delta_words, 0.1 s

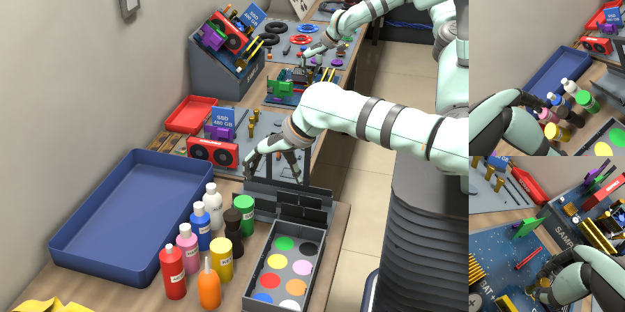R 230 779 1548, 1 100 -1, -98 1 20, 10, tips 12 28 104, 20 50 105, 6 52 105. L 56 607 771, 6 100 -2, 94 -6 -33, 81, tips 13 10 103, 18 -89 104, 3 -90 105. Base. Camera 841, -2 58 81, 100 4 0

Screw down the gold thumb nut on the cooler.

R left 2 cw 22 close 10t502517494i498493498m499491496 L right 0 B500500500
